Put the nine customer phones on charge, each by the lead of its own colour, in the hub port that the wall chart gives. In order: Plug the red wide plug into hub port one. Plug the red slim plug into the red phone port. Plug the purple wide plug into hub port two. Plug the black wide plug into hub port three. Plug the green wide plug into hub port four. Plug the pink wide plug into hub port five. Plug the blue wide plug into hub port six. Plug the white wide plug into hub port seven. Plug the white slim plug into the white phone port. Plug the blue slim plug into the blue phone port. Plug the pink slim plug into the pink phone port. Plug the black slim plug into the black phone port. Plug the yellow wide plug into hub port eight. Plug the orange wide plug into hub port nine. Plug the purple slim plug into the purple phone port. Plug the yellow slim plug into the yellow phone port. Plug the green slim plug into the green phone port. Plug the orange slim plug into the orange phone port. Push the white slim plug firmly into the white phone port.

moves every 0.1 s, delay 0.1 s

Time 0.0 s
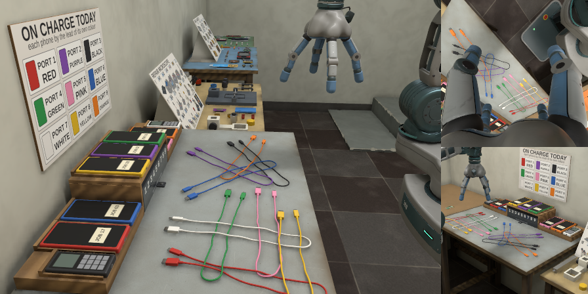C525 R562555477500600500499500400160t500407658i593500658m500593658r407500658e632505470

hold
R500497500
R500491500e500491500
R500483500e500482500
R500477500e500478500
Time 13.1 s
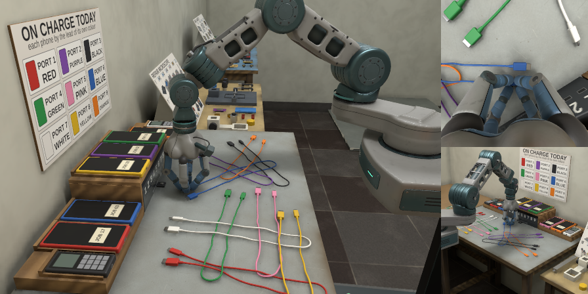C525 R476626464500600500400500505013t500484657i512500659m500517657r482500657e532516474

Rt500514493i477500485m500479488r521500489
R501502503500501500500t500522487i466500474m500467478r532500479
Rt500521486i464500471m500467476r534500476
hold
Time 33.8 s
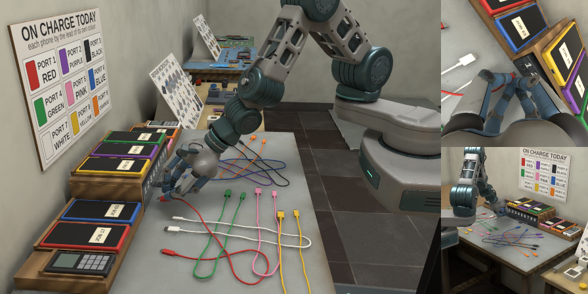C525 R468618444433574498490494599012t500480658i508500658m500511659r492500656e546508460

R490503504491498506500
R489503506489498507500t500516492i479500487m500476486r516500490
R490502505490499507500t500518491i476500484m500473483r519500488
R491501503493499505500t500521488i472500480m500469479r523500484
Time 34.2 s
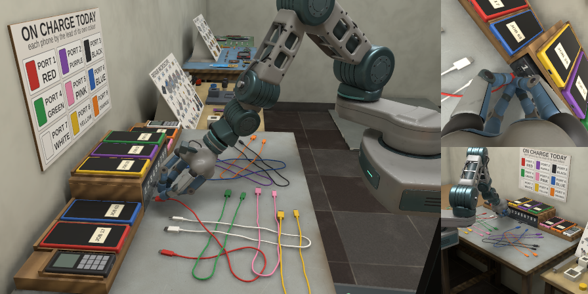C525 R464619446428569489488503599012t500480658i508500658m500511659r492500656e544511464

R493500502t500520490i474500482m500471481r521500486
Rt500515493i481500489m500478487r514500492
R499500500
R498500500
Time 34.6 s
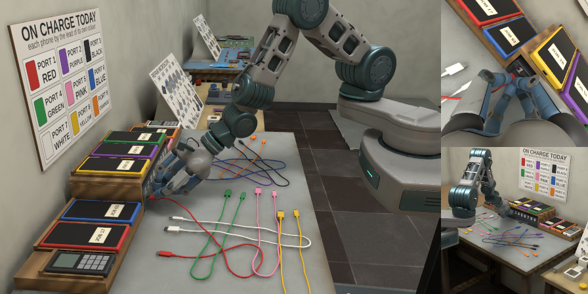C525 R462619446426565484487509599012t500480658i507500658m500511659r493500655e542513467

Ri481500488m500478487e502502502
R497500500t500516492i479500486m500476485r516500490
Rt500518490i476500483m500473482r519500487
R497500500t500521488i473500480m500469479r523500484
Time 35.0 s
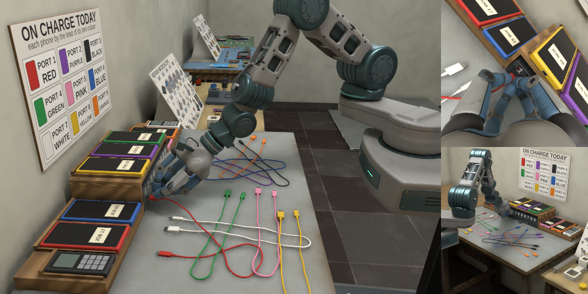C525 R461619446426565484487509599012t500480658i507500658m500511659r492500656e543513468

R496499500t500523487i470500477m500466476r526500482
Rt500525485i467500474m500463472r528500479
Rt500528483i464500470m500460468r531500475
R497500500
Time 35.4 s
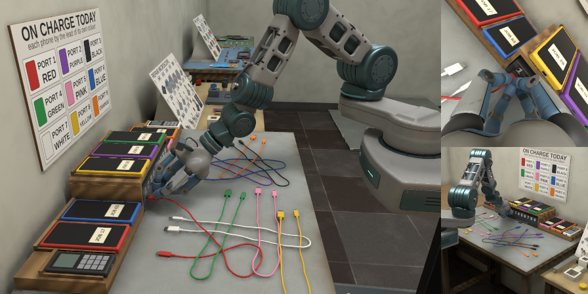C525 R461619447426565484487509599012t500480658i507500657m500511659r493500655e543514468

Rm500461469r531500476
R497499500
hold
R496499500
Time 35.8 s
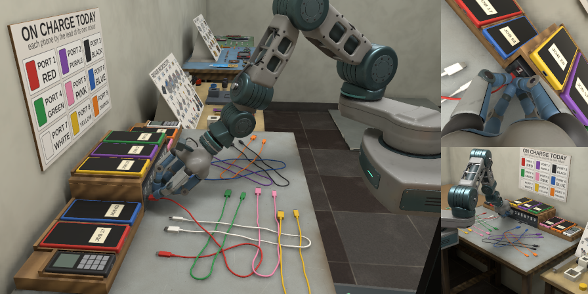C525 R461619447426565484487509599012t500480658i507500657m500511659r494500654e543514468

hold
hold
R495499500
R494499500
R493499500
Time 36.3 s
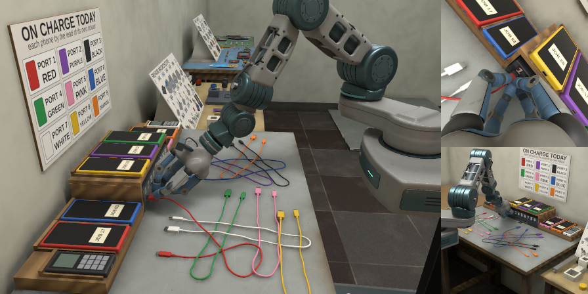C525 R461619447426566484486509599012t500480658i507500657m500511659r494500654e543514468

R493499500
R493499500
hold
hold
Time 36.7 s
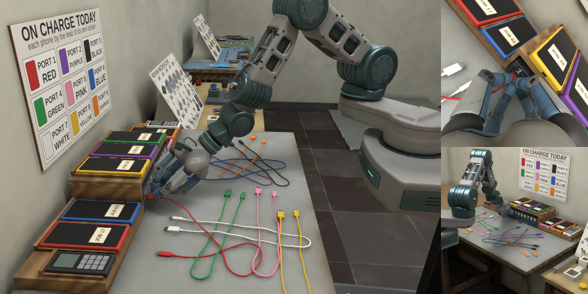C525 R460619447426566484486509599012t500480658i507500657m500511659r494500654e542514468

hold
R493499500
R492499500
hold
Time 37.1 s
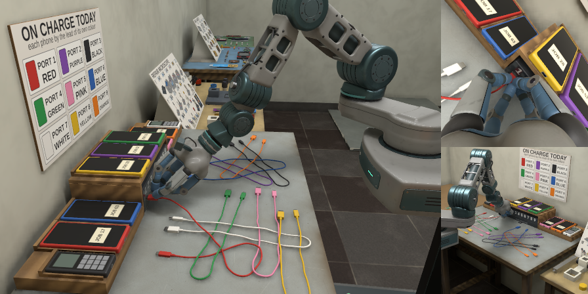C525 R460619447427566484486509599012t500480658i507500657m500511659r494500654e542514468

hold
hold
hold
hold
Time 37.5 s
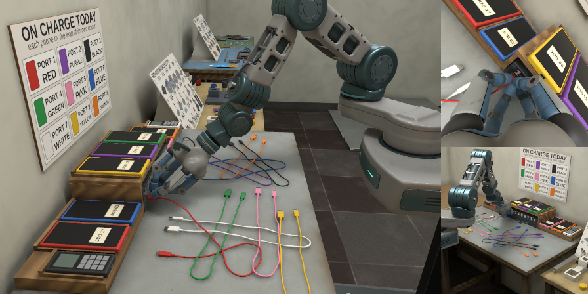C525 R459619447426566484486509599012t500480658i507500657m500511659r494500654e542514468

hold
hold
R498500500
R499500500
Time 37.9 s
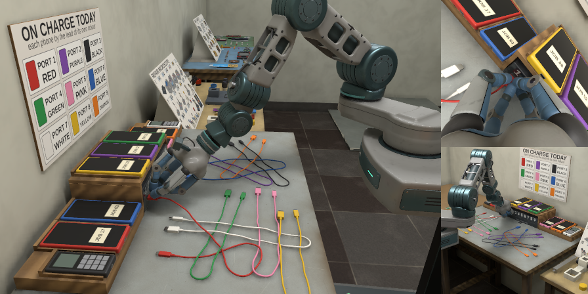C525 R459619447426565484486509599012t500480658i507500657m500511659r494500654e542514468

hold
hold
R499499500500501501500t500524485i469500475m500465473r526500480
R499499499500501503500t500512493i489500489m500485487r508500493
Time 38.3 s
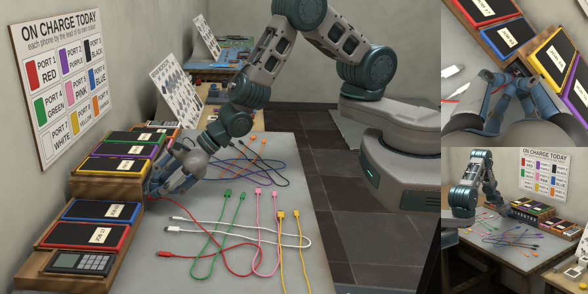C525 R459619447426565484487509599012t500480658i507500657m500511659r494500654e542514468

R499497499500500505500t500496498i513500498m500509497r485500501
R499495499500500506500t500491499i522500500m500519499r477500503
R500495498500500507500t500489500i521500502r474500504
R502495497502500507500t500492501r484500503
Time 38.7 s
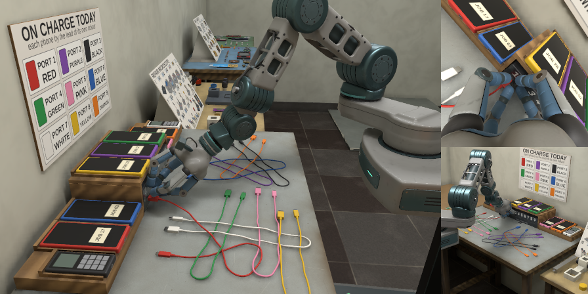C525 R459617446421560484486508599027t500475656i518500655m500521657r480500656e542515467

R501495497506498504500t500498501i511500503
R502497497511496499500r500500501
R503497497514495497500i507500502r501500500
R504498497516494497500
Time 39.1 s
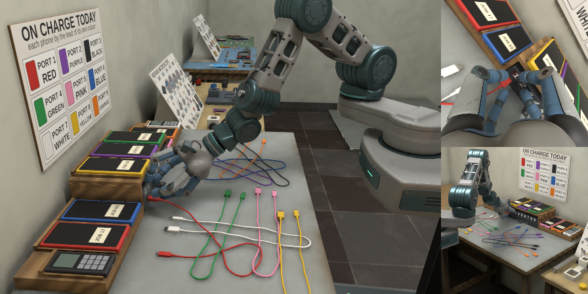C525 R460616445420559488482497598040t500470658i527500657m500530658r469500658e543514464

R504498497517493498500i506500502r501500500
R504498496518493498500i505500501
R504499497518493498500i501500500
R504499497516494499500i498500499
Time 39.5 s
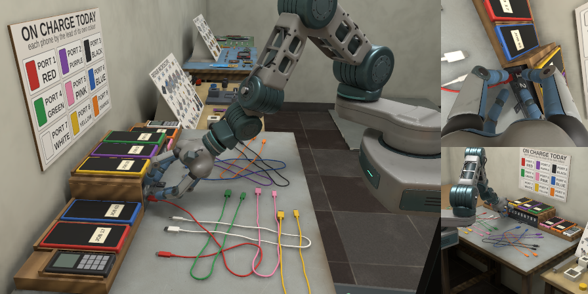C525 R462615444423564495472473592040t500471658i533500658m500530658r470500658e545512459

R503499498510496500500i497500499
R501499499504499500500
hold
Ri499500500
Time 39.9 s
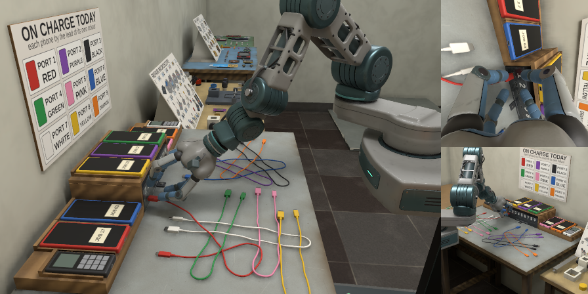C525 R463615444423564499467462586040t500471658i530500657m500530658r470500658e545511456

R500500499501500500500
R502500499507497500500
R504500497512494500500
R503501497513494500500
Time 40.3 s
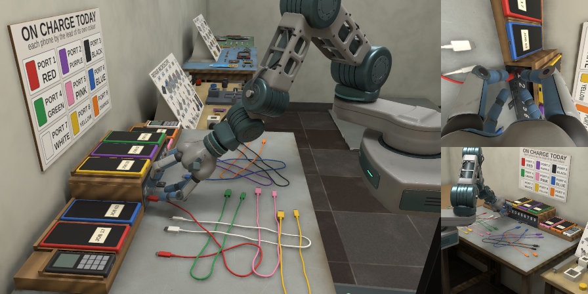C525 R463615443423564501465456583040t500471658i530500657m500530658r470500658e545511455

R502504498510496501500
R500508500506498501500
R499510501t500505500i495500500m500495500r505500500
R499508500
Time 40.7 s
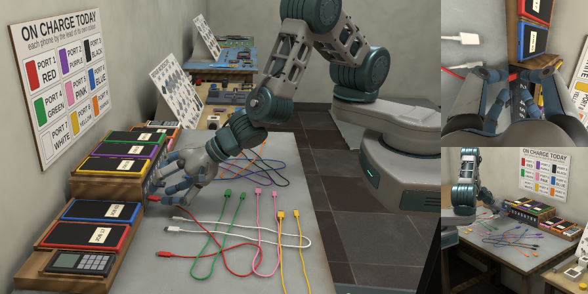C525 R464617443423563505461446574040t500471658i530500657m500530658r470500658e545513450

Rt500506500i495500500m500495500r506500500
R500501500t500506500i495500500m500495500r506500500
R500501500t500506500i495500500m500495500r506500500
Rt500506500i495500500m500495500r506500500
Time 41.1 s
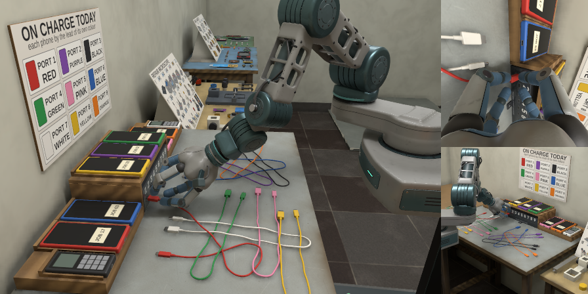C525 R464619443423563506461446574026t500478658i524500657m500524658r477500658e543515449

R500501500t500506500i495500500m500495500r506500500
Rt500506500i495500500m500495500r506500500
R500501500t500506500i495500500m500495500r506500500
Rt500506500i495500500m500495500r506500500
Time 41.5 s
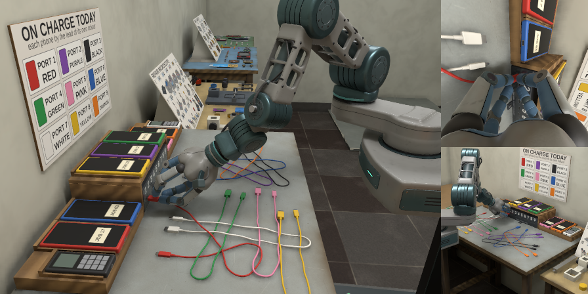C525 R464619443423563505461446574014t500485658i518500658m500518658r484500658e543515449

R499500500t500506500i495500500m500495500r506500500
Rt500506500i495500500m500495500r506500500
R499500501t500505499i495500500m500495500r507500499
Rt500503499i494500500m500494500
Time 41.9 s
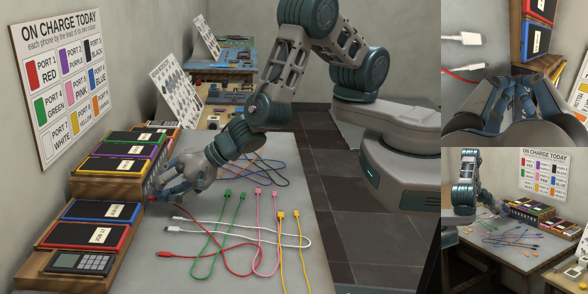C525 R463619443423563505461446574004t500490659i513500658m500513658r488500659e543515449

R498500501i493500499m500494499
Rt500506497i496500498m500496498r506500497
R497500500t500509496i492500495m500492495r511500494
Rt500510495i490500494m500491494r513500493
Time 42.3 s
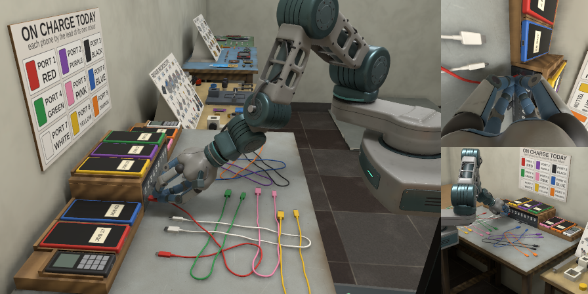C525 R463619443423564505461446574003t500489659i512500659m500511659r489500660e543515449

R496500501
Rr512500494
hold
hold
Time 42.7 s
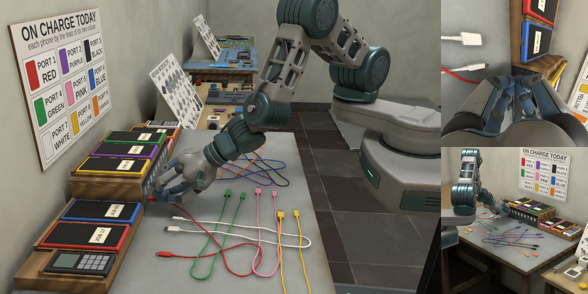C525 R463619442423564505460446574002t500490659i511500658m500511658r489500659e543515449

hold
R494499502
R493499502
R492499502
hold
R491498502
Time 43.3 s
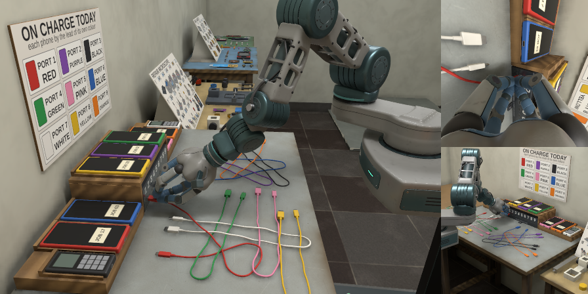C525 R463619442424565505460446574002t500490659i511500658m500511658r489500659e542515450

hold
R491497502
hold
R491497502
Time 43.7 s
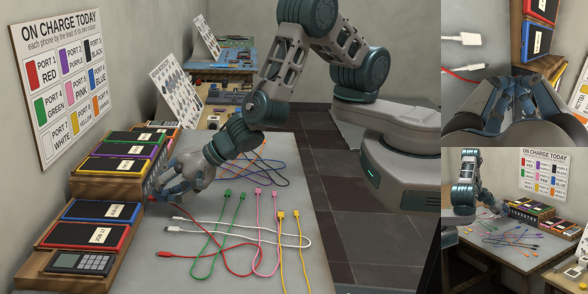C525 R463619442424565505459447574002t500490659i511500658m500511658r489500659e542515450

hold
R491498502
hold
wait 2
R491498502
